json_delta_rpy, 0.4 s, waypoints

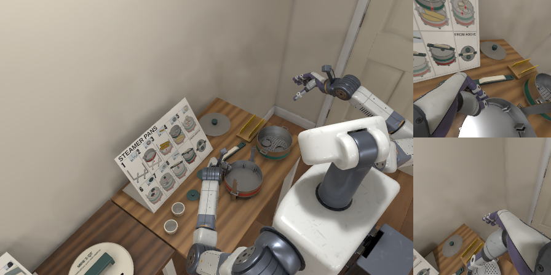R 458 -501 342, 63 44 -64, 58 -82 0, 96, tips 15 -12 123, 21 106 124, 4 106 125, -13 107 122, -28 104 102. L 522 -170 59, -23 -71 -67, -96 7 26, 0, tips 15 -37 125, 21 -50 125, 4 -53 124, -13 -50 122, -27 -49 110. Base. Camera -30 459 1233, 48 -44 -76, -70 -71 -3

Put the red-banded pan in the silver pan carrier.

{"right": {"position": {"x": -0.3, "y": 0.1, "z": 0.1}, "thumb": {"thumb_x": 0.0, "thumb_y": 0.1, "thumb_z": 0.0}, "index": {"index_x": 0.0, "index_y": -0.1, "index_z": 0.0}, "middle": {"middle_x": -0.1, "middle_y": -0.1, "middle_z": 0.0}, "ring": {"ring_x": -0.1, "ring_y": -0.1, "ring_z": 0.0}, "little": {"little_x": 0.0, "little_y": -0.1, "little_z": 0.0}}, "left": {"position": {"x": -0.9, "y": 0.6, "z": -6.0}, "rotation": {"roll": 0.0, "pitch": 0.4, "yaw": 0.1}, "thumb": {"thumb_x": 5.3, "thumb_y": -19.1, "thumb_z": -7.1}, "index": {"index_x": -0.9, "index_y": 8.9, "index_z": -3.3}, "middle": {"middle_x": 0.0, "middle_y": 0.7, "middle_z": -0.2}, "ring": {"ring_x": 1.4, "ring_y": 7.0, "ring_z": -3.3}, "little": {"little_x": 0.1, "little_y": 0.0, "little_z": 0.0}}, "base": {"forward": 0.0, "left": 0.2, "turn_left": 0.0}}
